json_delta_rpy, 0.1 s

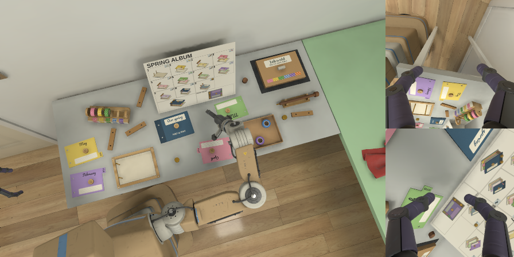R 353 -628 100, 58 6 -81, 72 42 55, 50, tips 0 -34 146, 0 33 147. L 485 293 127, 3 -23 -97, 100 10 1, 94, tips 0 56 146, 0 -55 147. Base. Camera 95 -374 1264, 21 -12 -97, -46 -89 1

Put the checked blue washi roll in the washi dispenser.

{"right": {"position": {"x": -14.6, "y": -23.8, "z": -1.8}, "rotation": {"roll": -4.1, "pitch": 0.4, "yaw": 1.6}}}
